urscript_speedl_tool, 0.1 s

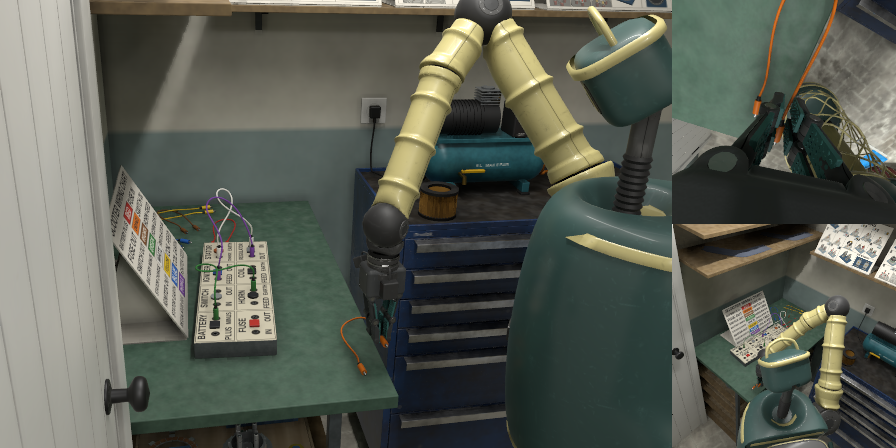R 114 735 1213, 1 100 0, 96 0 30, 11. Base. Camera 813, 1 38 92, 100 -4 0

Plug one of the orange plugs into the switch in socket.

speedl(in_tool([0.004, -0.007, -0.084, 0.02, 0.04, -0.30]), a=5)
rq_move(239)
set_base([0.000, 0.000, 0.00])
